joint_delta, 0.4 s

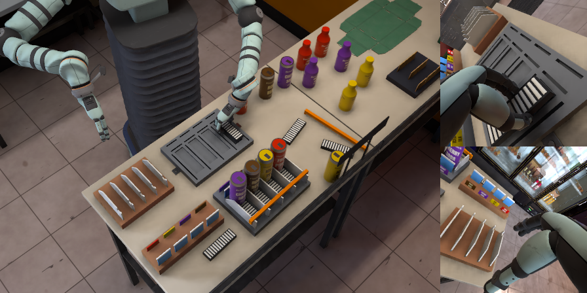R joints 31 71 -24 112 80 -85 65, 479 -342 274, 0 0 -100, 100 0 0, 81, tips 13 -10 103, 18 89 104, 3 90 105. L joints 41 21 -39 67 83 -76 -23, 494 80 50, -3 10 -99, -28 95 11, 31, tips 14 -16 104, 20 -60 106, 6 -60 105. Torso joints 402. Base. Camera 1472 -415 1511, -51 25 -82, 43 90 0

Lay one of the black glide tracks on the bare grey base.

L491494503494491526464486t501486497i499508499m500507498
